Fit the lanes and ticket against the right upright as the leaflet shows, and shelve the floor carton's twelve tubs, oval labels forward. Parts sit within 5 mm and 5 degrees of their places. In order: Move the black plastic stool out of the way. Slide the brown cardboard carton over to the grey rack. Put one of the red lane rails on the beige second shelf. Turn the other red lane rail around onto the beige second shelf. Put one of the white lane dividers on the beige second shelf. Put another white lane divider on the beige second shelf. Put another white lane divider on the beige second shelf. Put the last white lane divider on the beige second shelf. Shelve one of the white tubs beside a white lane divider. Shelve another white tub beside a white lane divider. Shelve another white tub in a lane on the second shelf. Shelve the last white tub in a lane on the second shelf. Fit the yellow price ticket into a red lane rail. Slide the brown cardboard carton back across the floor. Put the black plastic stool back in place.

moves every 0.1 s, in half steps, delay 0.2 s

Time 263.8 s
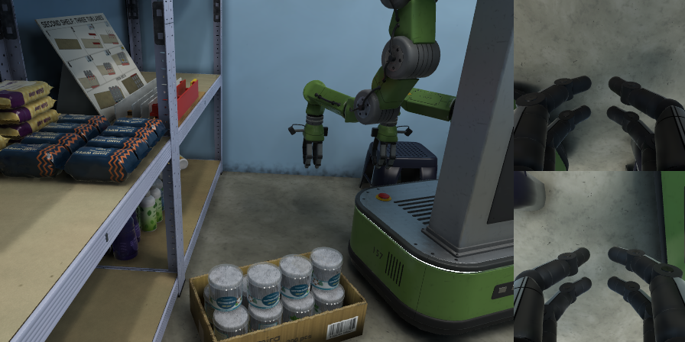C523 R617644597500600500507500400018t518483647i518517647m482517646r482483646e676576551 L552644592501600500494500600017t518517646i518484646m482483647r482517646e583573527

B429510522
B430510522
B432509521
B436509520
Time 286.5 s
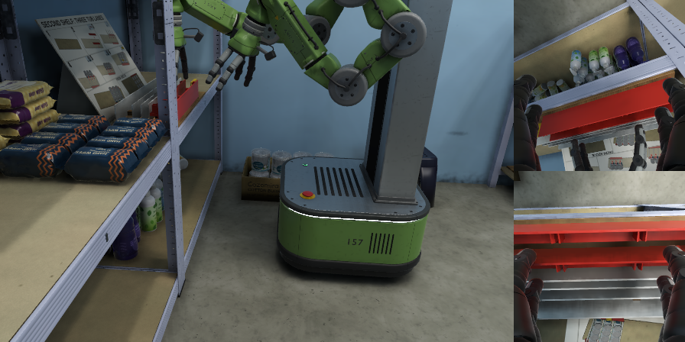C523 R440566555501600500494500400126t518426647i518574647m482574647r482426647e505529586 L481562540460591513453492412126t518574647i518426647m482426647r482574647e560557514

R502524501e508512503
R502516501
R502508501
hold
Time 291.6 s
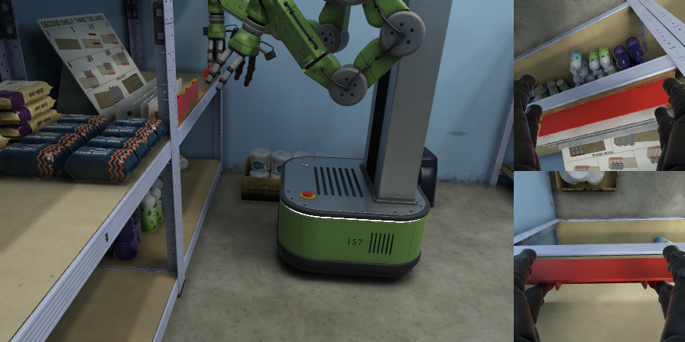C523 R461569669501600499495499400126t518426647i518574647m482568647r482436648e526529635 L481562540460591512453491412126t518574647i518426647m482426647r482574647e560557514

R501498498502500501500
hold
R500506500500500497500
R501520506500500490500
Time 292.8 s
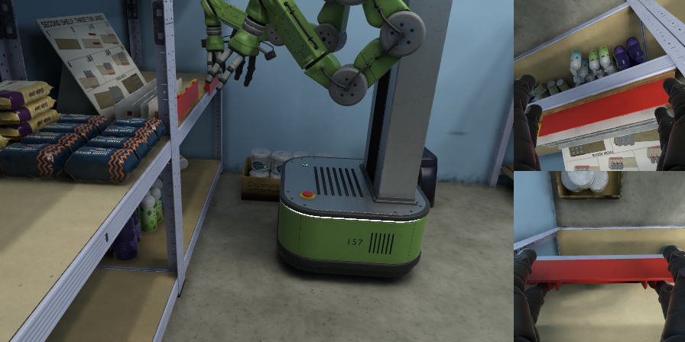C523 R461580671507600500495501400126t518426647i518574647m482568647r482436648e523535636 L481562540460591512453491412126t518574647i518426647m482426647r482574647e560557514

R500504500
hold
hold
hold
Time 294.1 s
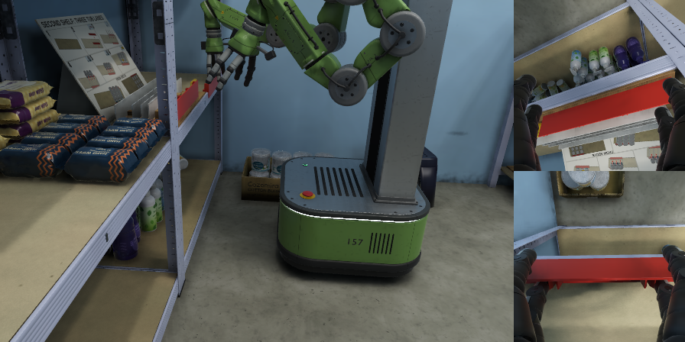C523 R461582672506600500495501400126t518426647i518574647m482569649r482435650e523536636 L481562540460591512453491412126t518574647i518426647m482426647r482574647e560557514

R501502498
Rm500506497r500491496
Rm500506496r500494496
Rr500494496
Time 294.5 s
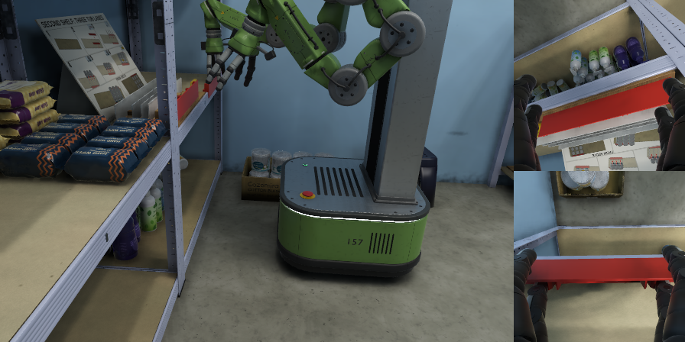C523 R461582671507600500495501400126t518426647i518574647m482571649r482432650e523536636 L481562540460591512453491412126t518574647i518426647m482426647r482574647e560557514

Rm500500499r500497498
Rr500499500
R500492497m500498501
R496458492500492500500
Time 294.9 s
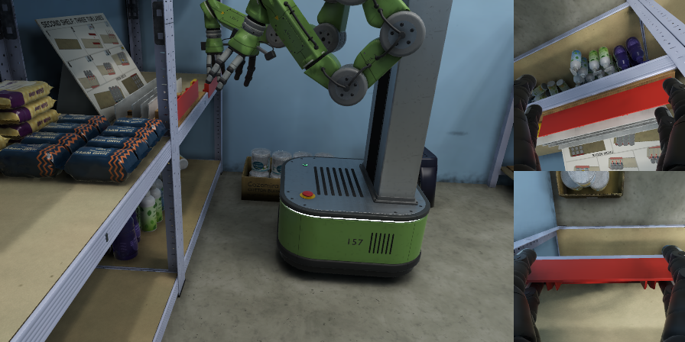C523 R461582671507600500495501400126t518426647i518574647m482575646r482426646e523536636 L481562540460591512453491412126t518574647i518426647m482426647r482574647e560557514

R491422485500480500500
R480412467500458503500
R470422451500438503500
R465436440500428503500
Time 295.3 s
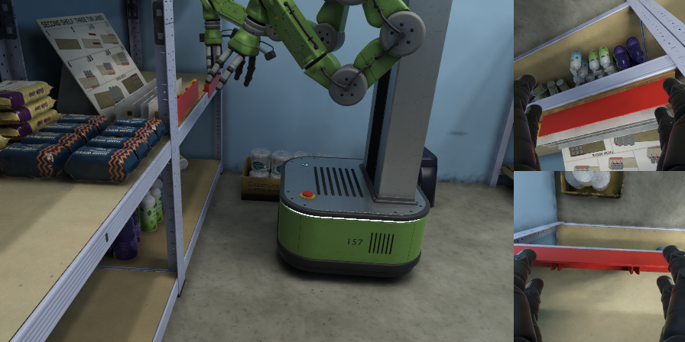C523 R459572669506600501506501400126t518426647i518574647m482574646r482426647e522531635 L481562540460591512453491412126t518574647i518426647m482426647r482574647e560557514

R466446433502426501500e482474474
R471458424500424500500e485488471
R475468415497424500500e489486469 Le500502500
R481480404494426498500
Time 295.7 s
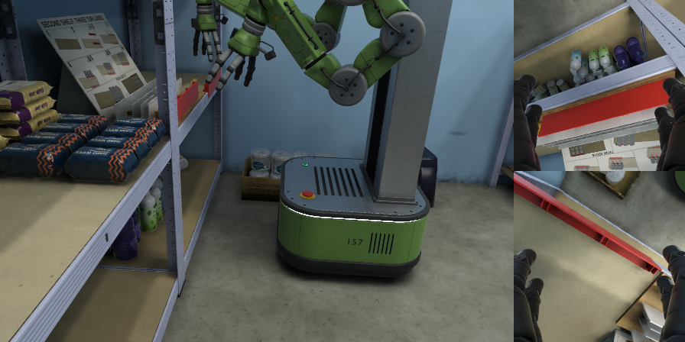C523 R452559656503600504555502417126t518426647i518574647m482574646r482426647e520521630 L481562540460591512453491412126t518574647i518426647m482426647r482574647e560557514

R486490395494426498500e494496462
R486496391494426498500e494504462
R486496391491426498500e494500462
R488494392491426498500
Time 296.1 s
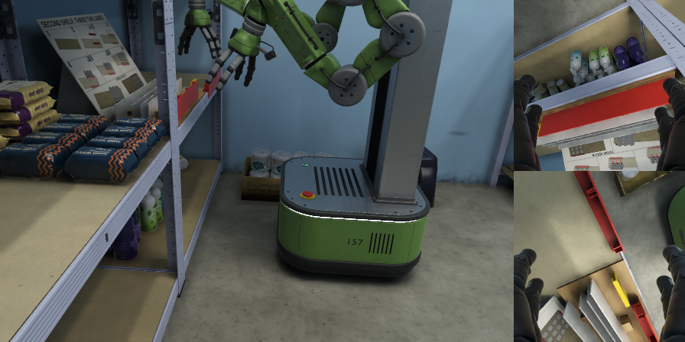C523 R448556635502600503591499459126t518426647i518574647m482574646r482426647e518519623 L481562540460591512453491412126t518574647i518426647m482426647r482574647e560557514

R489496390492426501500
R488496389492426501500
R488496389492426501500
R486494391492426501500e481498460
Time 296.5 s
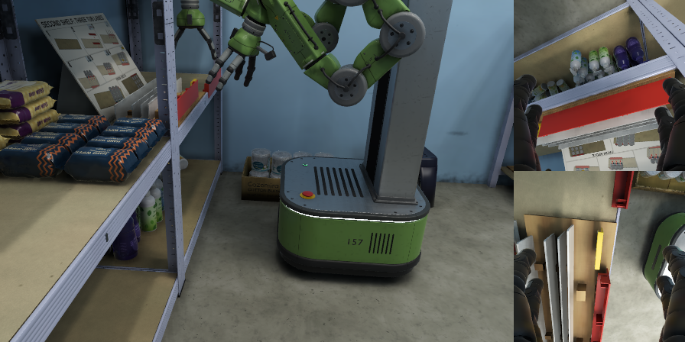C523 R445555611503600499599497513126t518426647i518574647m482574646r482426647e517517614 L481562540460591512453492412126t518574647i518426647m482426647r482574647e560557514

R488494392490426503500e476506459
R488496389491426505500
R488496392491426505500
R490502396492430504500
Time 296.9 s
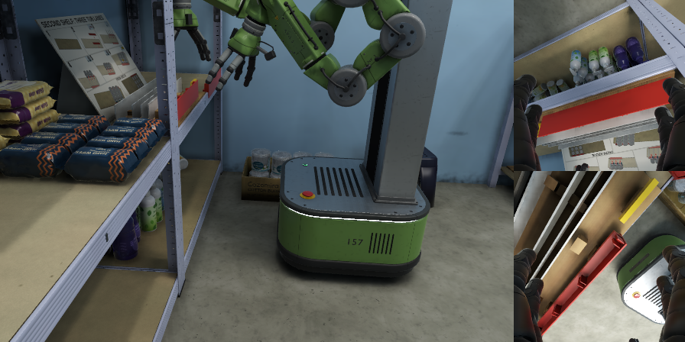C523 R443554588504600495577500564126t518426647i518574647m482574646r482426647e512516605 L481562540460591512453491412126t518574647i518426647m482426647r482574647e560557515

R491510404494434501500
R495522415498438496500e472496455
R500530429501444493500e472498455
R502532448503456492500e475504463
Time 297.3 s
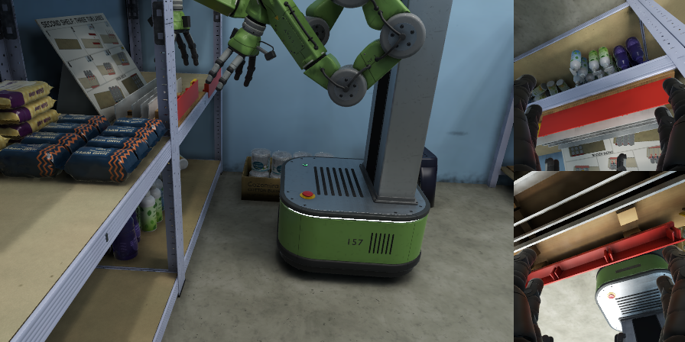C523 R441556566507600494535503594126t518426647i518574647m482574646r482426647e507514595 L481562540460591512453491412126t518574647i518426647m482426647r482574647e560557515

R501528466502470494500e481510472 Le499498502
R501516483500486497500
R501504496
R502498501499500502500
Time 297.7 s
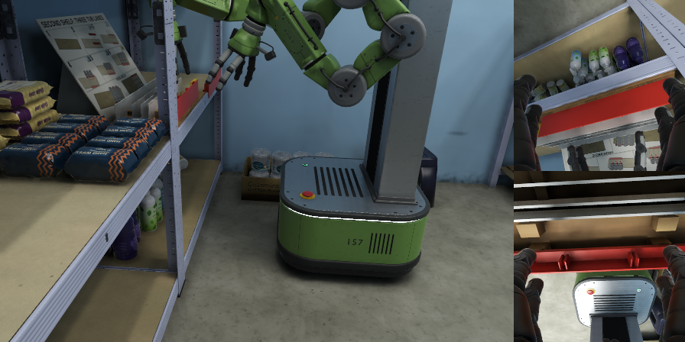C523 R441562555514599499507500600126t518426647i518574647m482574646r482426647e502514587 L481562540460591512453492412126t518574647i518426647m482426647r482574647e560557515

hold
R502502501
R503520502
R506536505
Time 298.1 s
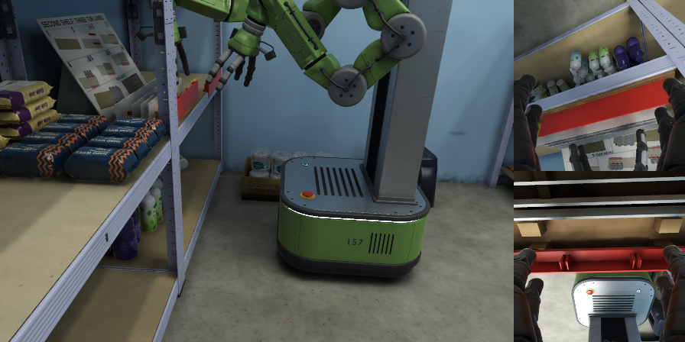C523 R441562555514599499506500600126t518426647i518574647m482574646r482426647e502514586 L481562540460591513453492412126t518574647i518426647m482426647r482574647e560557514

R505544504
R503540502
R502532501
R502524501
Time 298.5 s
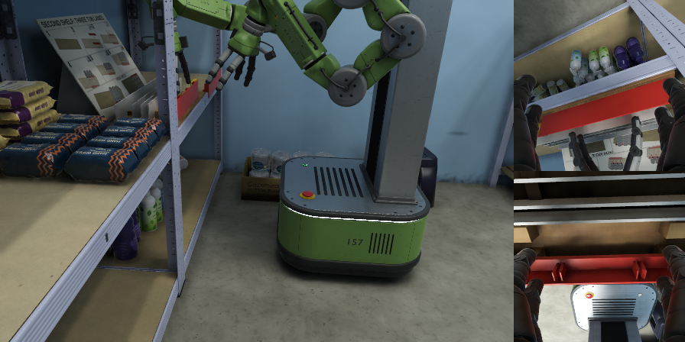C523 R442570555514599499506500600126t518426647i518574647m482574646r482426647e502520587 L481562540460591513453492412126t518574647i518426647m482426647r482574647e560557514

R500514500
R502508501
hold
hold
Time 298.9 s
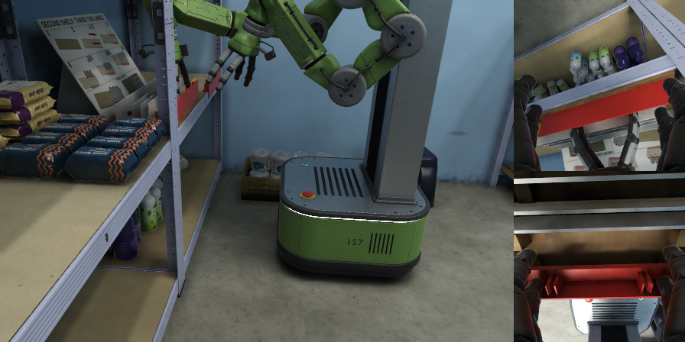C523 R442575555514599499506500600126t518426647i518574647m482574646r482426647e503524587 L481562540460591513453492412126t518574647i518426647m482426647r482574647e560557514

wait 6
Rm500497500r500500499
Rm500494501r500504500
Rm500493502r500504501
Rm500492501r500507501
Rm500493501r500507501
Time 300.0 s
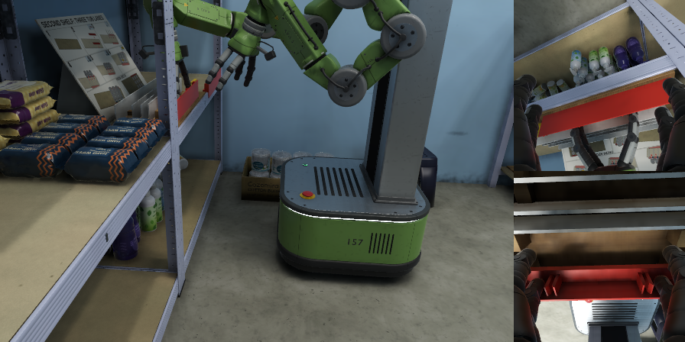C523 R442575556514599499506500600126t518426647i518574647m482570647r482428647e503524587 L481562540460591513453492412126t518574647i518426647m482426647r482574647e560557514

Rm500494500
R502498501m500492501r500508501
Rm500491501r500511502
Rr500512502
hold
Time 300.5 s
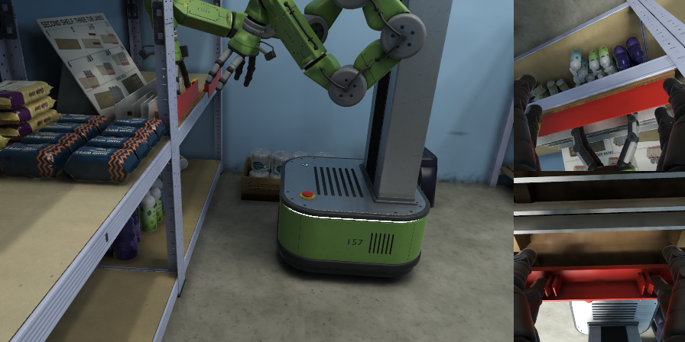C523 R442575556514599499506500600126t518426647i518574647m482565647r482432647e503524587 L481562540460591513453492412126t518574647i518426647m482426647r482574647e560557514

Rm500490502r500510502
hold
R502492501
R502458501
R502424504
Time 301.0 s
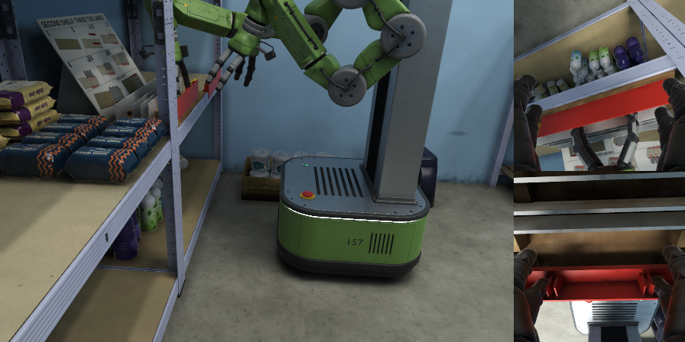C523 R442575556514599499506500600126t518426647i518574647m482566647r482434647e503524587 L481562540460591513453492412126t518574647i518426647m482426647r482574647e560557514

R502412520499504504500
R505424542497512510500
R509456576492526519500
R510484604488536526500
